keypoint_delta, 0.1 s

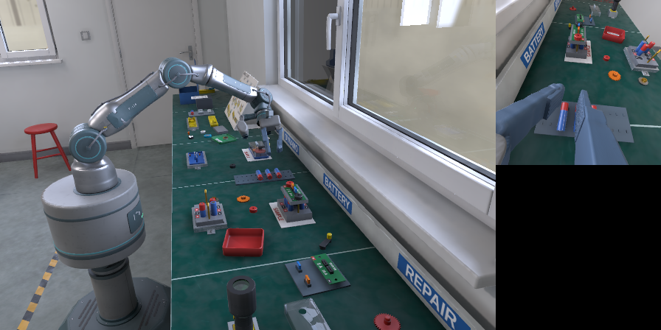R 64 515 1342, 10 66 -75, -99 12 -3, 24. Base. Camera 629, -2 39 92, 100 5 0

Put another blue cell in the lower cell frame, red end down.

R512526516499503502499493494 B500500500
